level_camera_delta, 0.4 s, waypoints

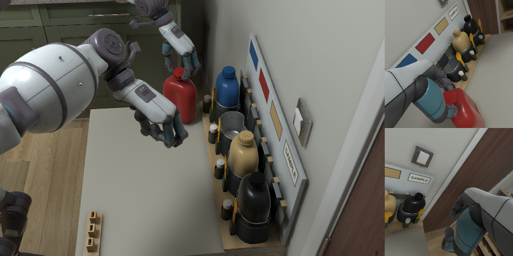R -58 737 693, 12 99 -9, 80 -15 -58, 11, tips 24 36 133, 26 80 136, 9 54 93. L -31 888 1169, 1 100 1, -85 0 52, 34, tips 23 -29 153, 33 -84 154, 8 -84 153. Base. Camera 1102, 1 70 71, 100 -1 0

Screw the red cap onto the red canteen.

R503500501500500500501t500500500i500500500m500500500 L500513502499562502485t502464488i498519494m500516496 B500500500
